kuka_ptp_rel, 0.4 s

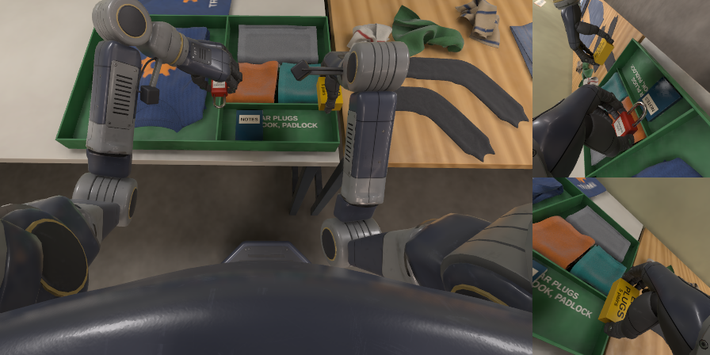R joints -30 21 23 112 -11 -92 1, 491 -141 137, 3 0 -100, 100 0 3, 70, tips 15 5 125, 21 90 126, 3 91 125, -13 90 121, -27 89 109. L joints 26 37 -34 93 55 -95 -70, 506 109 138, 29 0 -96, 0 100 0, 33, tips 15 -22 124, 21 -70 125, 4 -70 126, -13 -68 122, -28 -67 109. Torso joints 597. Base. Head 0 69. Camera 89 0 632, 36 0 -93, 0 -100 0

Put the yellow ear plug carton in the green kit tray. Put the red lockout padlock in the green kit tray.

R: PTP_REL {A1 -1.99, A2 -3.36, A3 -0.67, A4 0.18, A5 -0.44, A6 2.56, A7 3.42}
R: GRIP(54.4)
L: GRIP(18.2)
L: SET_ring({ring_x 0.9, ring_y 1.6, ring_z -0.8})
